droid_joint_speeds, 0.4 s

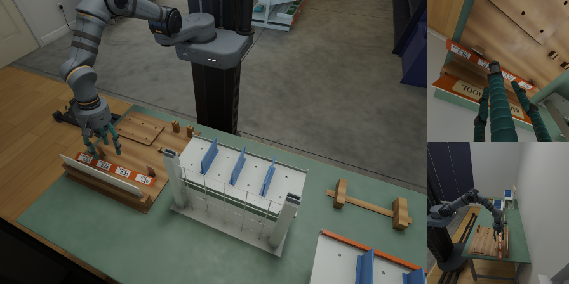R joints 26 -25 49 86 -14 45 93, 662 -81 96, 11 -2 -99, -96 24 -11, 72. Torso joints 757. Base. Camera 997 522 768, -59 -30 -75, -42 90 -3

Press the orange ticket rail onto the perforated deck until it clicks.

[-0.17, 0.25, 0.23, -0.41, -0.06, 0.35, 0.48, 0.44, 0.000, 0.000, 0.000, 0.000]
